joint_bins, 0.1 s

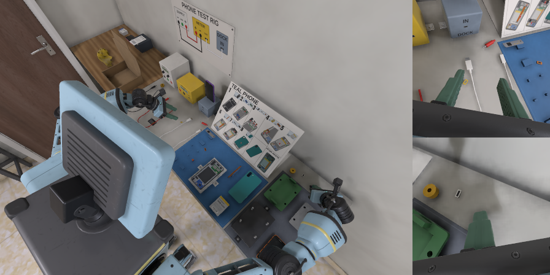R joints 84 40 -50 34 -88 59 -53, 704 -467 24, 55 34 -77, 52 -86 -1, 0. L joints 97 67 -82 102 -90 45 -7, 576 306 118, 51 -44 -74, -64 -77 1, 54. Torso joints 460. Base. Camera 191 -296 945, 38 37 -85, 64 -77 -5

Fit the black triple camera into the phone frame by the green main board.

127 129 128 131 128 128 130 58 128 128 128 128 128 128 128 126 128 128 128 128
